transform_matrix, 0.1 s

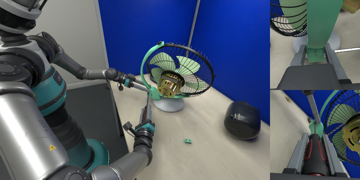R 427 -107 77, 42 91 0, 64 -30 71, 30. L 496 38 90, 83 -43 -35, -46 -89 0, 38. Camera 256 -515 507, 22 78 -58, 95 -30 -3
right matrix: -0.645 0.636 0.423 0.427 0.303 -0.295 0.906 -0.107 0.701 0.713 -0.003 0.077; gripper: 0.030
left matrix: 0.309 -0.456 0.835 0.496 -0.163 -0.890 -0.426 0.038 0.937 -0.005 -0.349 0.090; gripper: 0.038

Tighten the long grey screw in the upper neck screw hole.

right matrix: -0.237 0.862 0.448 0.430 0.093 -0.439 0.894 -0.102 0.967 0.254 0.024 0.081; gripper: 0.000
left matrix: 0.307 -0.463 0.832 0.493 -0.160 -0.887 -0.434 0.035 0.938 0.000 -0.346 0.090; gripper: 0.026
